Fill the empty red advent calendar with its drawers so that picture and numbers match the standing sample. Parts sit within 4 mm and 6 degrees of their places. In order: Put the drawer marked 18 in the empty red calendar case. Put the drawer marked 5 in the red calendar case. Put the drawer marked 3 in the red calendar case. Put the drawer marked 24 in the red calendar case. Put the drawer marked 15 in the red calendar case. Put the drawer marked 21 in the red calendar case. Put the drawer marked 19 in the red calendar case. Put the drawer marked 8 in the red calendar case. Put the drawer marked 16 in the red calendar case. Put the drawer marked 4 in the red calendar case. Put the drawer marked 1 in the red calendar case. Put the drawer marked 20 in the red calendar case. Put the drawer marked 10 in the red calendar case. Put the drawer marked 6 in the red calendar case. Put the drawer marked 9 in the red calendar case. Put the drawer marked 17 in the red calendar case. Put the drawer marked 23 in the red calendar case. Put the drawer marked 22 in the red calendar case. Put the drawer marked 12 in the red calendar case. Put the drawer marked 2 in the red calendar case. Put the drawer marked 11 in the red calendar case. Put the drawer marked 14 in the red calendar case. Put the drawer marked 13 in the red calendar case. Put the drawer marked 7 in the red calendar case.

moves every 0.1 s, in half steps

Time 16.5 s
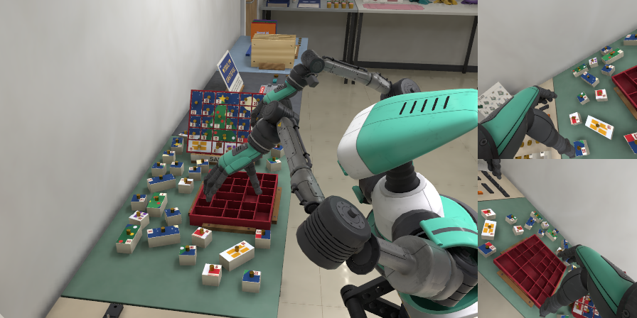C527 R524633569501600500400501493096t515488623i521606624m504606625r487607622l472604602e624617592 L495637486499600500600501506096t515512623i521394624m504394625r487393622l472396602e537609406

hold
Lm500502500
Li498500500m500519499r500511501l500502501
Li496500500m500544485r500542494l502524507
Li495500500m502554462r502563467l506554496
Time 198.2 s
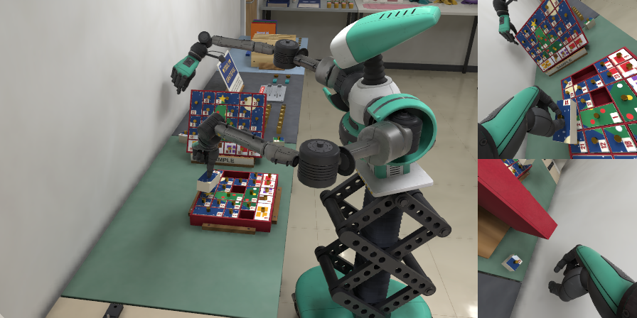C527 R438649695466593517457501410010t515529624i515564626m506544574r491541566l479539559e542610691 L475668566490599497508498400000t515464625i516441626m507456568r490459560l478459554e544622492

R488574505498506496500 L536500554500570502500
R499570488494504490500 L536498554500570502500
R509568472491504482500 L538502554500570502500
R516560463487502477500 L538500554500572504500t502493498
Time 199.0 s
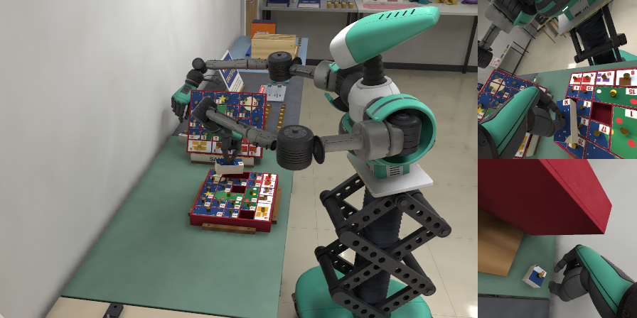C527 R441674686485598509454501411010t515529624i515564626m506544574r491541566l479539559e537620686 L489668589489599509421497439000t516464625i516441626m507456568r490459560l478459554e533624520

R502514494 L526510539502550500500e493502564
R502506498500500498500 L519518525500534500500
L509522512500518500500
L504520504500508502500
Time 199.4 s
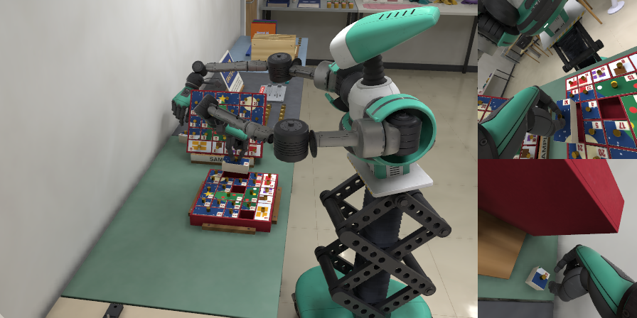C527 R441677685486599508454501411010t515529624i515564626m506544574r491541566l479539559e537621686 L494671597493599513405497469000t516464625i516441626m507456568r490459560l478459554e533625530

L500514500
hold
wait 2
R500498500
hold
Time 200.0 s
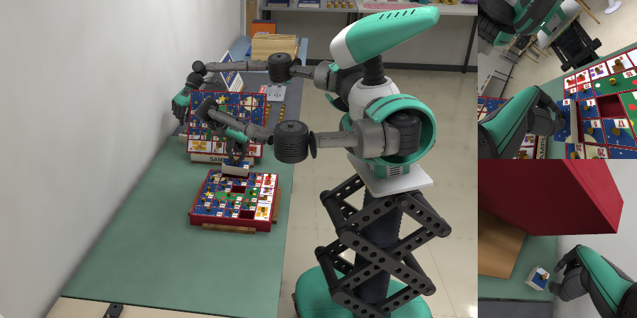C527 R441677685486599508454501411010t515529624i515564626m506544574r491541566l479539559e537621686 L494674597492599513404496471000t516464625i516441626m507456568r490459560l478459554e533626530

hold
hold
R500502500 L502502500t500494498
R500506498 L502506498502500498500
R502508496 L500510496
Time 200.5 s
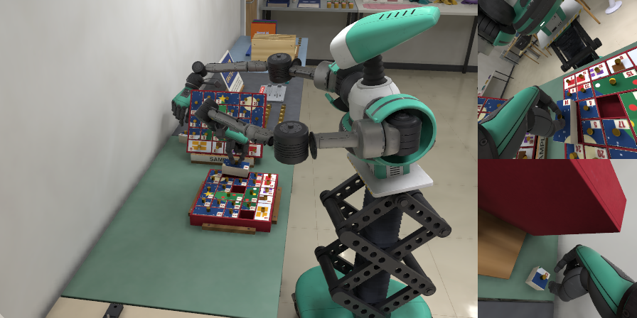C527 R441678684486599508454501411010t515529624i515564626m506544574r491541566l479539559e537621686 L495675597493599514404498470000t515464625i516441626m507456568r490459560l478459554e533627530

R502508496 L502508494502500498500
R502508498 L504504492
R502508498 L506504492
R500508498500500502500 L504506496
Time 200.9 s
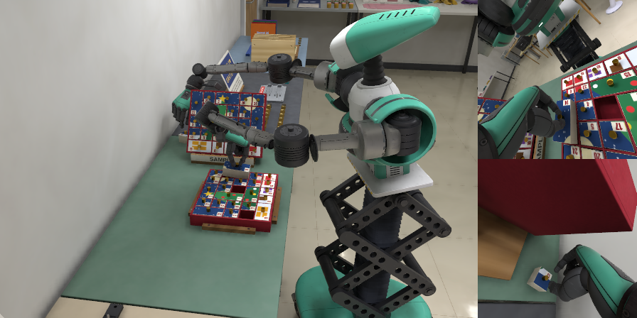C527 R441680684486599508454501411010t515529624i515564626m506544574r491541566l479539559e537622687 L495676596494599515404498470000t515464625i516441626m507456568r490459560l478459554e533628528

R500508498 L502510500
R502508498 L500512502
R502508500 L498512502498500498500
R500508500 L498510504496500498500
